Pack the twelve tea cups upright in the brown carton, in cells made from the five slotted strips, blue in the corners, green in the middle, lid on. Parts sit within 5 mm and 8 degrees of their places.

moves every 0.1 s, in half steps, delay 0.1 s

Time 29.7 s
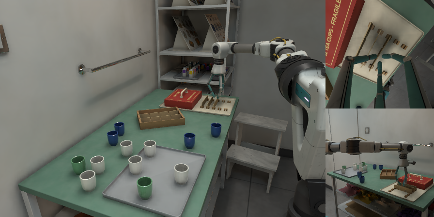C522 R579621603500600500593500462018t500484699i513507699m487508699e637542533

R499536494t500504499i496498499m504497499
R500530496t500510496i488493495m513493495
R500520496t500504500i497499500m503498500
R500512496t500497502i500500502m500500502
Rt500495502i506503503m499500503
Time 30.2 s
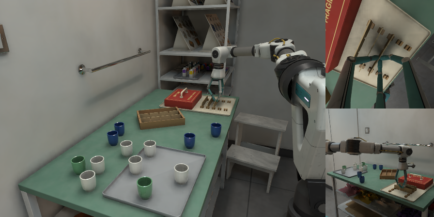C522 R579628602500600501593500462006t500489699i508505699m493505699e637542533

Rm502498501
Rm504497500
Rt500505499i494497498m505497498
Rt500514495i482490493m515491492
Rt500522491i472484487m525485486
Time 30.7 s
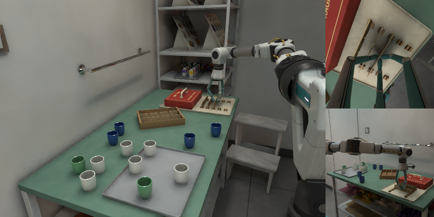C522 R579628602500600501593500462001t500490699i506504698m497502699e637542533

Rt500523490i472484485m528483484
R501492497
R501476497
R498456496500498500500i474485486
R483432486500496500500
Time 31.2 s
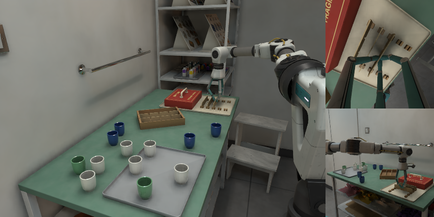C522 R579625602500600501593500462000t500492697i505503698m498502698e637542533

R461418475500492500500
R431424458500488500500
R408438445500484500500
R391458434500482500500
R383472432500480500500
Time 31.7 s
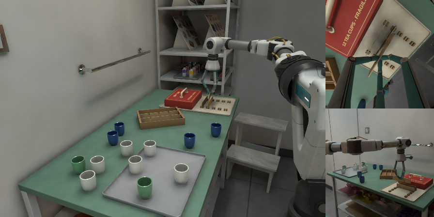C522 R564612594500600501596501471000t500492697i505503698m498502698e633543534

R382484430500480500500
R380492431500480500500
R382494430500480500500
R379496429500480500500
R379496429500480500500e407526505
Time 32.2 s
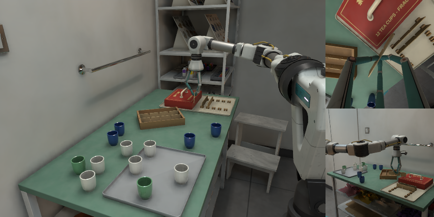C522 R537610580500600501599500486000t500492697i505503698m498502698e616549537

R381498428500480500500
R381496428501480502500
R381496428501480502500
R380496431501478502500
R380496431500478500500
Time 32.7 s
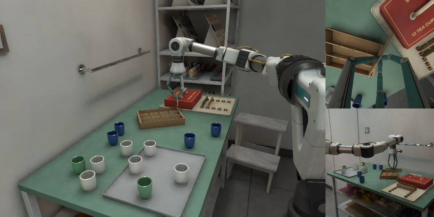C522 R511610565499600501600501501000t500492697i505503698m498502698e595553537

R379498429500480500500
R382500430501480502500
R385502431501480502500
R394506435501482502500
R417512448501486502500
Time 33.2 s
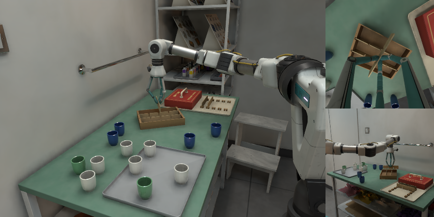C522 R485611551499600500599501517000t500492697i505503698m498502698e571555531

R444518465501490502500
R474518482
R492514493
hold
hold
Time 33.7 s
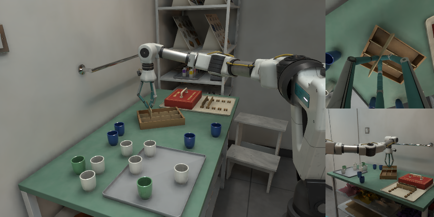C522 R477615547499600500598501521000t500492697i505503698m498502698e565556528

R503498496
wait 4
R504496498
hold
hold
hold
R503500496496502497500
R504502495493502495500
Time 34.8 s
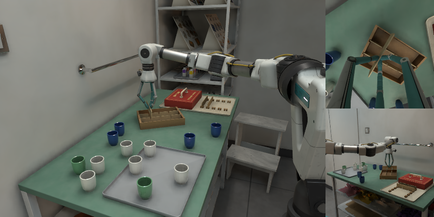C522 R477615547499600500598501521000t500492697i505503698m498502698e565557528

R504508495489504492500
R505510497489502492500
R504514498493502495500
R504516498
R503516496
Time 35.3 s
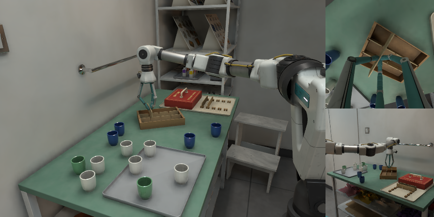C522 R478618547503600493598498519000t500492697i505503698m498502698e561557526

R501512497
R501506497502500499500
R502502499503500501500
R503502496507500501500
R503504494508500502500
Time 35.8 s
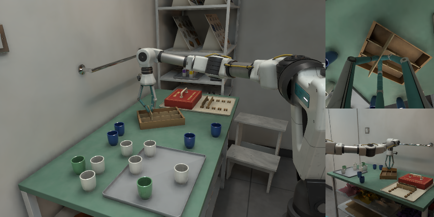C522 R478620547504600494598498519000t500492697i505503698m498502698e562558526

R502508492510500501500
R503512494508500502500
R504520495
R504526495503500501500t500515494i480489490m521487489
R502532495t500505498i493496497m507496497
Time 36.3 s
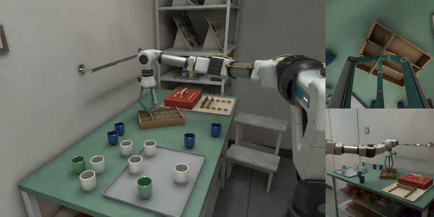C522 R478624547503600500598498519000t500492697i505503698m498502698e564560527

R500530496t500499500i501500500m499500500
R503522496t500499500i501501500m499501500
Rt500499500i501501500m499501500
Rt500499500i501501500m498501500
Rt500498500
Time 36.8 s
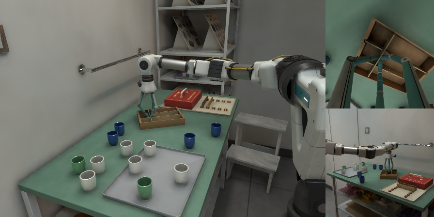C522 R478629546503600500598497519004t500489698i507504698m496504699e564562527

hold
R501492497i502501500m498501500
R504472498t500496500i505503500m490505500
R509448504500502500500t500499501i504502501m491504501
R537432521501506502500m495502501
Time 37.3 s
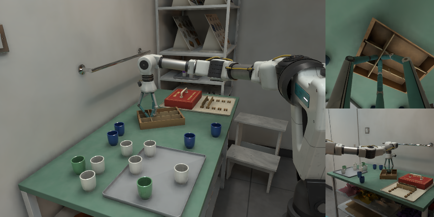C522 R478627546503600500598497519014t500485698i511507698m489507698e565560527

R570434541501512502500t500500501
R600448562501518502500i501500500
R614466570500520500500
R617480573500520500500i501501500
R618488574500520500500
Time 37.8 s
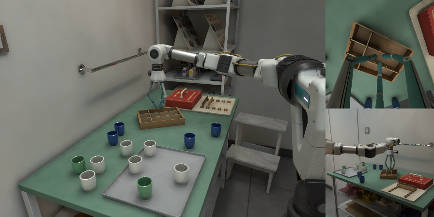C522 R495616557502600501600498508017t500485699i513507699m487508699e582557534

R620492573500522500500
R620496573500522500500
R620496573498522501500
R618496574500520500500t500499500
R618496574500520500500
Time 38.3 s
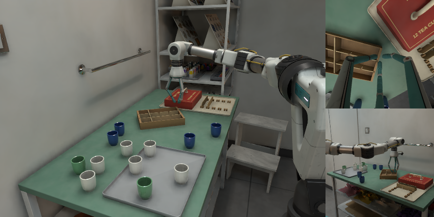C522 R521616574501600500600499492017t500485699i513508699m487508699e604553538

R618496574500520500500
R618496574500522500500
R620496573501522502500
R620496573501520502500
R618498574501520502500
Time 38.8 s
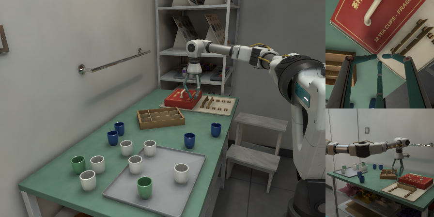C522 R547616590500600500597499477018t500484699i513508699m487508699e621548537

R615500572500520500500
R607506567502520499500
R585514551502516499500
R558520532
R531520515
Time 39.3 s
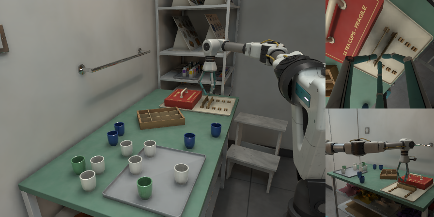C522 R569617605500600500593500464018t500484699i513508699m487508699e628545536

R514516504
hold
hold
hold
hold
hold
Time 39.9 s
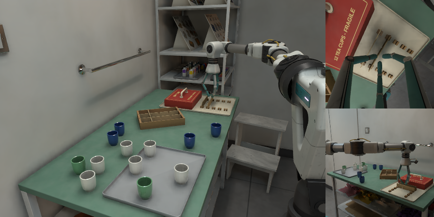C522 R572620606500600500593500463018t500484699i513508699m487508699e629544535

R500498496
R498498496
hold
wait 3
R501514497
R499530498t500502500i498499500m502499500
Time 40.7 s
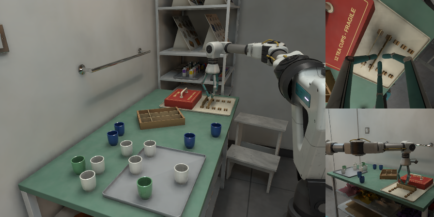C522 R571621606500600500593500463018t500484699i513508699m487508699e628545535

R499536498t500503499i496498499m504497499
R499532498t500509497i488493496m512493496
R501520497t500503500i498498500m503498500
R503512496t500501502i499499502m501499502
Rt500495502i500500502m495502502
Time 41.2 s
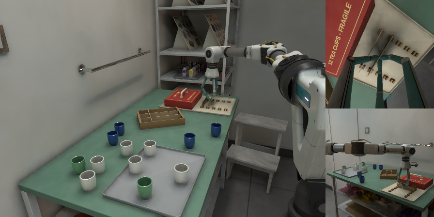C522 R571628606500600500593500463006t500489699i508505699m493504699e627546536

Ri497498501
Ri496498500
Ri496497500
Rt500511497i489494495m512493496
Rt500520492i479488488m524487489
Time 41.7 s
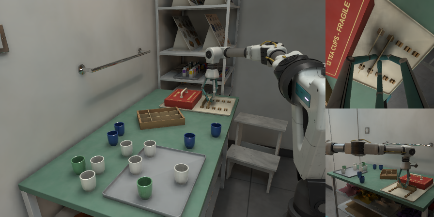C522 R571628606500600500593500463003t500488699i503502699m492504699e627546536

Rt500525490i472483483m530483484
R500494496t500521491
R501478497
R497458495
R486434487501498502500
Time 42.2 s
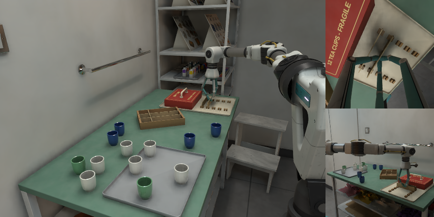C522 R571626606500600500593500463000t500492697i502502698m495503698e628545536

R470420475500494500500
R445424455500488500500
R421436439500484500500
R405456427500480500500
R398470422500478500500
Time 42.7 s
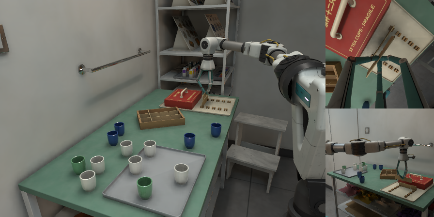C522 R558612597500600501596500471000t500492697i502502698m495502698e625546536

R395482421500476500500
R392490420500476500500
R394494419500476500500e431524508
R394496419498476501500e429520504
R394494419498476501500
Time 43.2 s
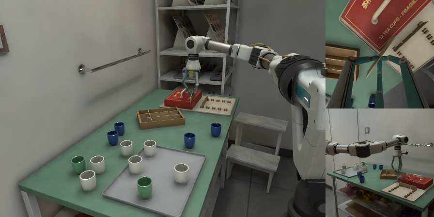C522 R535610581500600500599500489000t500492697i502502698m495502698e613550538

R394494419500476500500
R394498419500478500500
R394498419500478500500
R394500419500476500500
R395500421500476500500
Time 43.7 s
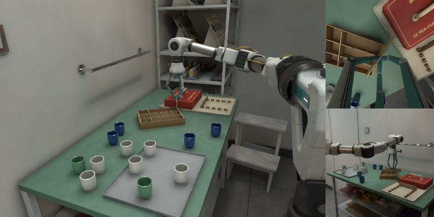C522 R511610564500600500600500506000t500492697i502502698m495502698e595554537

R399504423500478500500
R406506428501480502500
R431512444501484502500
R457518462501490502500
R480518481
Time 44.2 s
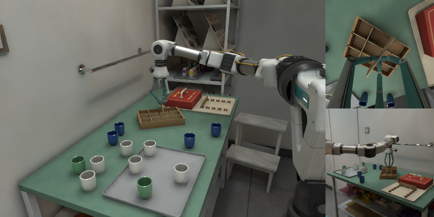C522 R492612551500600500598500520000t500492697i502502698m495502698e579556533

R493514492
hold
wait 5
R504496498
hold
hold
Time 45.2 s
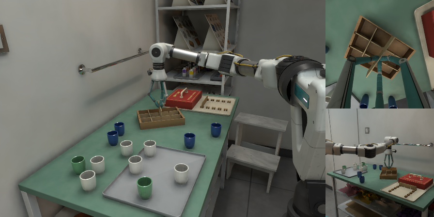C522 R491615550500600500598500521000t500492697i502502698m495502698e578557533

hold
R501506502494492494500
R500514504489488492500
R499520503489488492500
R503520501
R504516498499498498500
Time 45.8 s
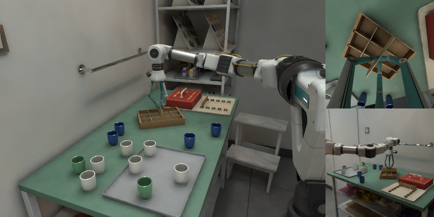C522 R491617551504600495597498526000t500492697i502502698m495502698e575558532

R501510497
R501506497503500501500
R502504499
R503504496507500501500
R503504494508500502500
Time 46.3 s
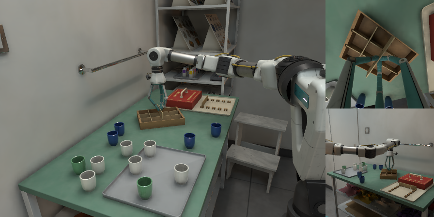C522 R491620551504600496596497527000t500492697i502502698m495502698e575559532

R502508492510500501500
R503510494508500502500
R503518494
R502526495503500501500t500515494i480487489m521488490
R503532496t500505498i493496497m507496497
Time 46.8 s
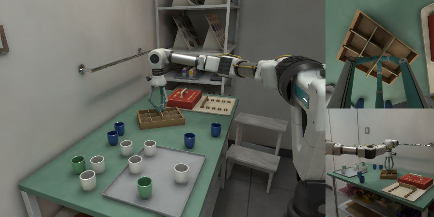C522 R492623551503600501596497526000t500492697i502502698m495502698e577560532

R503532496t500499500i501500500m499500500
R503520496t500499500i501501500m499501500
R501508497t500499500i501501500m499501500
Rt500499500i502501500m499501500
Rt500498500
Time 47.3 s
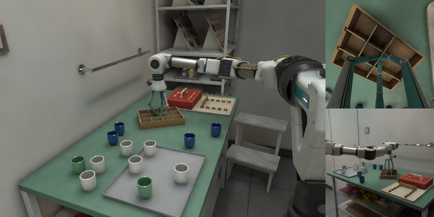C522 R492629551503600502596497526004t500489698i504504699m492504698e578562532

hold
Rt500500499
R503492496i502501500m498501500
R504472498t500497501i508504500m495503500
R509450504500502500500t500498502i507503501m496502501
R531436524501508502500t500498502m498502501
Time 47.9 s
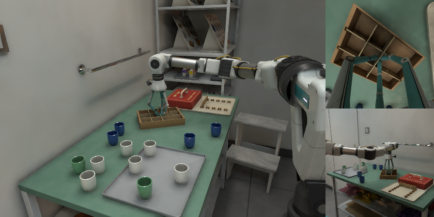C522 R492627551503600502596497526013t500486698i510507699m488506699e578561533

R559436545501516502500t500499501i502500500m499501501
R584450566500522500500i501500500
R597466577498524501500
R602480581498526501500
R603488585498528501500
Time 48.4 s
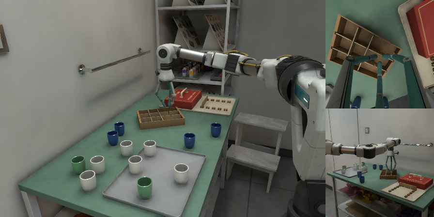C522 R506616563502600501599498513017t500485699i513508699m487508700e592556536

R605492584500528500500
R603494585501528502500
R605496584501526502500
R605496584501526502500
R605496584500526500500
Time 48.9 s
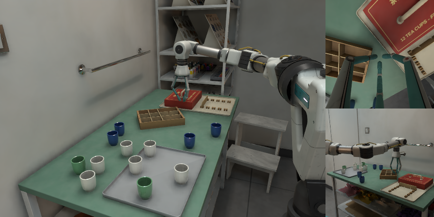C522 R528615581501600500600499493017t500485699i513508700m487508700e608553538

R602498583500528500500
R602498583501528502500
R604500582501526502500
R601504579501526502500
R593508574501524502500
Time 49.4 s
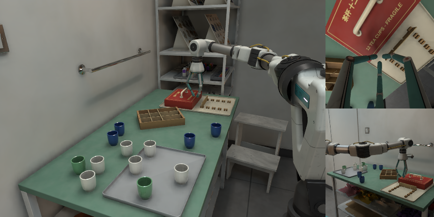C522 R551616600500600500596500473017t500485699i513508700m487508700e616550537

R571514555502518499500
R549518535502512499500
R524516514
R511512503
hold
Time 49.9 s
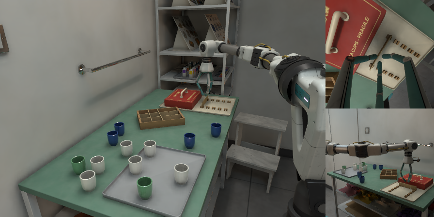C522 R563620610500600500593500462017t500485699i513508700m487508700e618550537

hold
R501498497
hold
hold
R500514496
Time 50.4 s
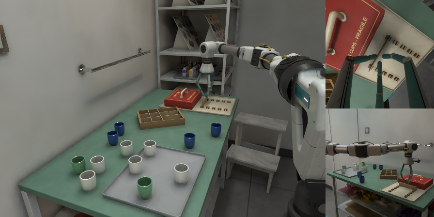C522 R563621610500600500593500462017t500485699i513508700m487508700e618550537

R500530496t500502500i498498500m502499500
R500538496t500503499i495497498m505497498
R501532497t500510497i487492495m513492495
R503520496t500503500i497499500m503498500
R503512496t500496501i500500502m500500502
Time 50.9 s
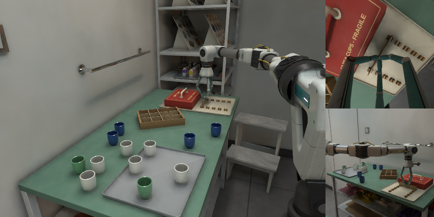C522 R563627610500600500593500462002t500490698i505504697m494504697e617551537

Ri500500502m500500502
Ri498498501m503498501
Ri496498500m504498500
Rt500499500i496498500m504498500
Rt500509498i489493495m512493495
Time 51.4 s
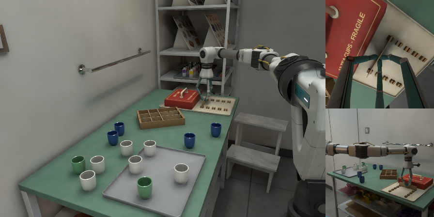C522 R563628610500600500593500462005t500486699i505503700m495503700e617551537

Rt500501500i497499499m503498499
Ri497499500
Rt500506498i487494495m513493495
Rt500517494i476487488m524487488
R500498496t500523490i468482481m532482481
Ri469483482
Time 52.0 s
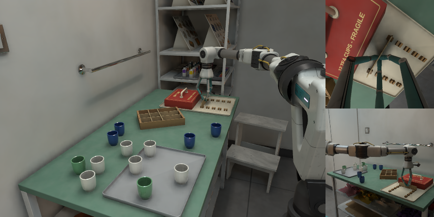C522 R563628610500600500593500462000t500490698i504501700m496501700e617551537

Ri469483482m532482482
Rt500520492
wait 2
R500476496
R496454493
R485428481501496502500
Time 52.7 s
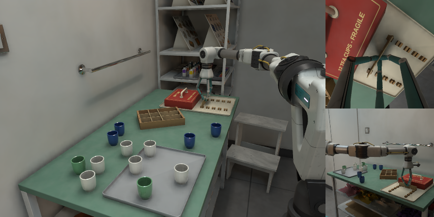C522 R563627610500600500593500462000t500491697i504502699m497502699e617551537

R468416463501490502500
R446422438500482500500
R426438420500476500500
R410458406500474500500
R404472400500472500500
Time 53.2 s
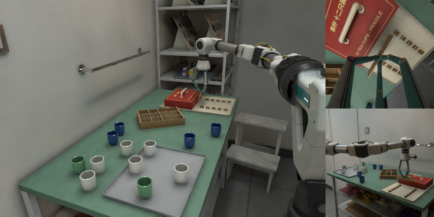C522 R552612600500600500596500473000t500491697i504501699m497501699e617549537

R403484398500470500500
R403492398499470498500e454510503
R403496398497470499500
R403494398498470501500
R403498398498470501500
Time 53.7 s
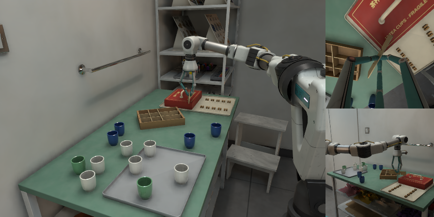C522 R530610578500600500600500495000t500491697i504501699m497501699e609551538

R403500398498472501500
R405504402498472501500
R412506407500474500500
R432514426500478500500
R455518447500486500500
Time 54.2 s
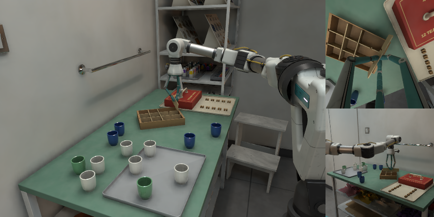C522 R510611558500600500599500516000t500491697i504501699m497501699e594555537

R478518473
R493514488
R500508496499498503500
hold
hold
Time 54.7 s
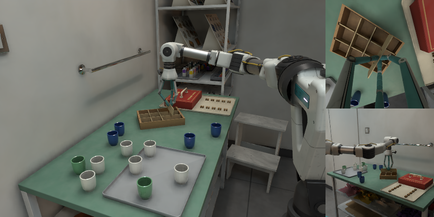C522 R505615553500600500598500521000t500491697i504501699m497501699e592556536

R501496497500500500500
hold
hold
R499498498501502493500
R497498499499502487500
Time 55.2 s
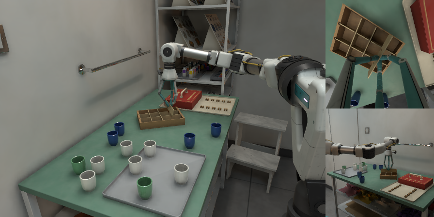C522 R505615553500600500598500521000t500491697i504501699m497501699e592556536

R496502500498502483500
R497504499497502481500
R498504501497502481500
R497506499499502482500
R496510497499502487500
